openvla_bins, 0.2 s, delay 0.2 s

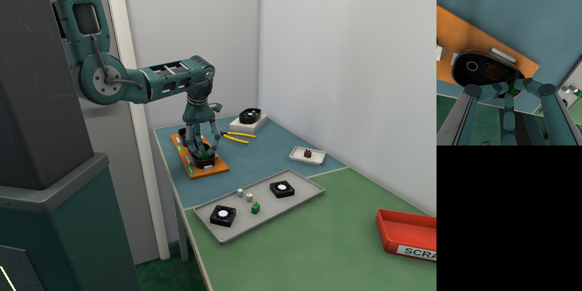R -46 18 788, 11 96 24, 32 20 -93, 15, tips 0 -11 149, 17 10 152, -15 8 151. Base. Camera 1210, -4 -90 -43

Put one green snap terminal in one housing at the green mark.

128 131 129 128 128 128 0 128 128 128 128 128 128 128 128 128 128 128 128
